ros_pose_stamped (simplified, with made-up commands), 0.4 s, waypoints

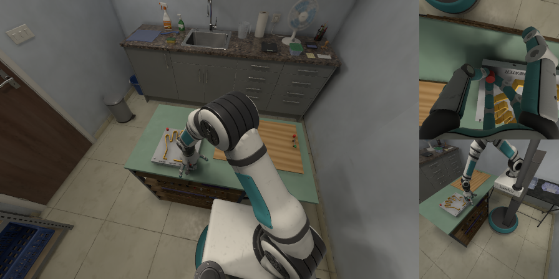R 392 388 880, 5 1 -100, 69 72 4, 10, tips 0 -13 145, 89 -29 145, 7 12 146, -6 10 146, -89 -29 145. Base. Head 12 54. Camera 10 201 1700, 57 12 -81, 20 -98 0
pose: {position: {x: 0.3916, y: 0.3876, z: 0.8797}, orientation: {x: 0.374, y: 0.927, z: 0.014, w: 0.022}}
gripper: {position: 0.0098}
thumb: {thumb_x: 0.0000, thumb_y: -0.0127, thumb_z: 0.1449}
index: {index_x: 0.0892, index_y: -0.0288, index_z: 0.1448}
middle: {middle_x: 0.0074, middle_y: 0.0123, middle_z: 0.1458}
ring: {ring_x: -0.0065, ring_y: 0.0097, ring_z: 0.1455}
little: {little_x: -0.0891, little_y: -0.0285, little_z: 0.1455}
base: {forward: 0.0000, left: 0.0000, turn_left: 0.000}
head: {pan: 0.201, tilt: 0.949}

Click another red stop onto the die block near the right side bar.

pose: {position: {x: 0.3923, y: 0.3881, z: 0.8789}, orientation: {x: 0.375, y: 0.927, z: 0.014, w: 0.023}}
gripper: {position: 0.0006}
thumb: {thumb_x: 0.0000, thumb_y: 0.0101, thumb_z: 0.1292}
index: {index_x: 0.0894, index_y: -0.0288, index_z: 0.1447}
middle: {middle_x: -0.0049, middle_y: -0.0072, middle_z: 0.1319}
ring: {ring_x: 0.0060, ring_y: -0.0081, ring_z: 0.1313}
little: {little_x: -0.0891, little_y: -0.0284, little_z: 0.1455}
base: {forward: 0.0001, left: 0.0002, turn_left: 0.000}
